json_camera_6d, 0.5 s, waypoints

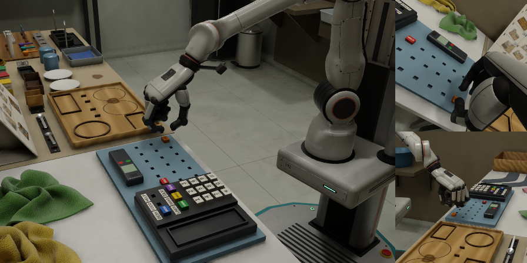R -89 -1 1279, -2 89 46, -89 19 -41, 7, tips 24 46 155, 26 87 157, 9 62 105, -14 57 94, -31 55 85. Camera 655, 2 -88 -47
{"arm": {"position": [-0.089, -0.001, 1.279], "rotation": [0.454, 0.417, -0.787, -0.890, 0.188, -0.415], "gripper": 0.007, "thumb": [0.024, 0.046, 0.155], "index": [0.026, 0.087, 0.157], "middle": [0.009, 0.062, 0.105], "ring": [-0.014, 0.057, 0.094], "little": [-0.031, 0.055, 0.085]}}

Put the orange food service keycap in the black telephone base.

{"arm": {"position": [-0.090, 0.011, 1.294], "rotation": [0.462, 0.422, -0.780, -0.886, 0.192, -0.421], "gripper": 0.006, "thumb": [0.024, 0.047, 0.155], "index": [0.025, 0.086, 0.157], "middle": [0.009, 0.062, 0.105], "ring": [-0.014, 0.057, 0.093], "little": [-0.030, 0.055, 0.084]}}
